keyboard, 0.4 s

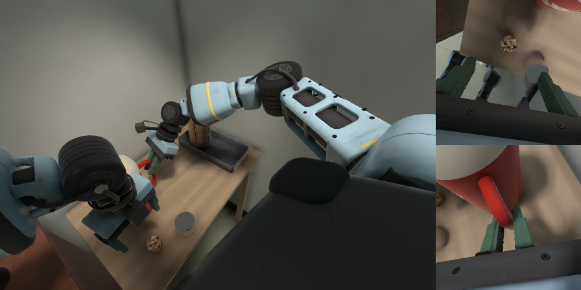R -230 460 358, -48 76 -44, -68 0 74, 14. L -177 398 151, 0 100 0, 45 0 90, 89. Base. Camera 567, 0 70 72, 100 0 0

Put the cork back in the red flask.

R> x14 L> f82 s1
